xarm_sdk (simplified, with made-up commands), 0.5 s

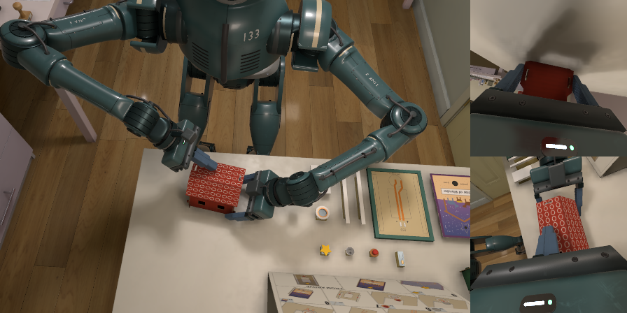R 401 2 111, 7 71 -70, 100 -10 1, 0. L 445 70 24, -8 -71 -70, 99 -11 0, 91. Base. Camera 820 92 944, -48 -4 -88, -12 99 3
right.set_servo_cartesian([401.1, 2.3, 111.3, 179.4, -45.6, 84.8])
right.set_gripper_position(0)
left.set_servo_cartesian([444.8, 70.0, 24.1, 179.8, 45.6, 83.6])
left.set_gripper_position(703)
base.move(0.0, 0.0, 0.0)

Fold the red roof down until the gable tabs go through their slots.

right.set_servo_cartesian([401.0, 2.9, 87.4, 179.7, -45.4, 84.8])
left.set_servo_cartesian([444.7, 69.9, 19.2, 179.6, 45.2, 83.5])
left.set_gripper_position(679)
base.move(-0.1, 0.0, 0.0)
